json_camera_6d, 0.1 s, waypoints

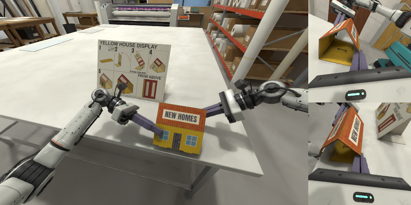R 181 60 514, -75 36 56, 23 -65 72, 2. L 18 105 430, 87 48 -11, -19 12 -97, 2. Base. Head 0 41. Camera 1363, 0 -75 -66
{"right": {"position": [0.181, 0.060, 0.514], "rotation": [-0.625, -0.668, -0.403, 0.232, -0.652, 0.722], "gripper": 0.002}, "left": {"position": [0.018, 0.105, 0.430], "rotation": [0.456, -0.868, -0.194, -0.191, 0.118, -0.974], "gripper": 0.002}, "base": [0.000, 0.000, 0.000], "head": [-0.002, 0.722]}

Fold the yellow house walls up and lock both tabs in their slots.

{"right": {"position": [0.181, 0.063, 0.515], "rotation": [-0.627, -0.671, -0.396, 0.231, -0.646, 0.728], "gripper": 0.000}, "left": {"position": [0.018, 0.102, 0.434], "rotation": [0.405, -0.818, -0.409, -0.216, 0.349, -0.912], "gripper": 0.000}, "base": [0.000, 0.000, 0.000], "head": [0.000, 0.719]}
